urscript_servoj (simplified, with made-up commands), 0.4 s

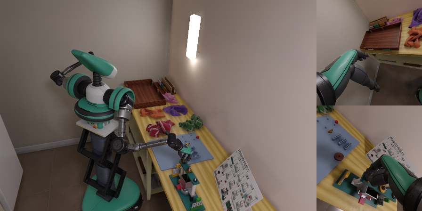R joints -47 17 91 105 70 -78 -27, 16 -681 1043, 0 -1 -100, 80 -59 1, 0, tips 16 42 122, 22 49 125, 2 55 128, -13 47 122, -27 49 109. L joints 31 80 -1 129 78 -90 38, 396 314 1249, 0 0 -100, -100 0 0, 96, tips 15 12 123, 21 -106 124, 4 -106 125, -13 -107 122, -28 -104 102. Torso joints 387. Base. Camera -960 -1010 2044, 75 41 -52, 50 -87 4
right: servoj([-0.8250, 0.3042, 1.5894, 1.8312, 1.2253, -1.3661, -0.4786])
right: rq_move(255)
right: set_thumb([0.016, 0.042, 0.122])
right: set_index([0.022, 0.049, 0.125])
right: set_middle([0.002, 0.055, 0.128])
right: set_ring([-0.013, 0.047, 0.122])
right: set_little([-0.027, 0.049, 0.109])
left: servoj([0.5469, 1.4028, -0.0190, 2.2442, 1.3573, -1.5690, 0.6666])
left: rq_move(0)
left: set_thumb([0.015, 0.012, 0.123])
left: set_index([0.021, -0.106, 0.124])
left: set_middle([0.004, -0.106, 0.125])
left: set_ring([-0.013, -0.107, 0.122])
left: set_little([-0.028, -0.104, 0.102])
set_torso([0.387])
set_base([0.000, 0.000, 0.0000])

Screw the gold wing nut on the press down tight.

right: servoj([-0.7953, 0.2502, 1.5533, 1.9513, 0.9700, -1.3266, -0.1041])
right: set_thumb([0.018, 0.062, 0.113])
right: set_index([0.019, 0.032, 0.117])
right: set_middle([0.005, 0.041, 0.121])
right: set_ring([-0.013, 0.048, 0.122])
right: set_little([-0.028, 0.050, 0.109])
left: servoj([0.5217, 1.4099, 0.0074, 2.2496, 1.3629, -1.5647, 0.6685])
set_base([0.000, 0.000, -0.0003])
